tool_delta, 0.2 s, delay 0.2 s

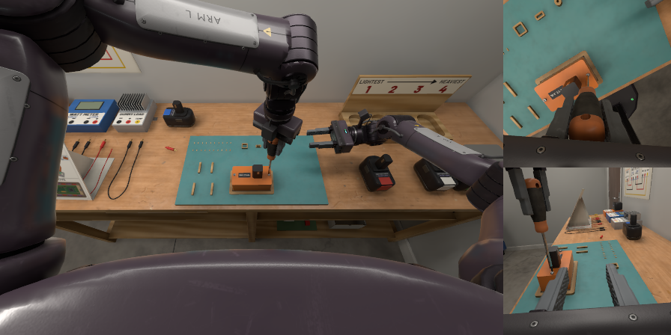R 208 491 422, -99 11 0, 0 0 100, 46. L 60 420 328, 0 100 0, 81 0 -58, 33. Base. Head 0 58. Camera 1529, 0 85 53, 100 0 0

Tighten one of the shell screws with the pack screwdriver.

R500500500 L499501500500500397491 B500500500 E499500
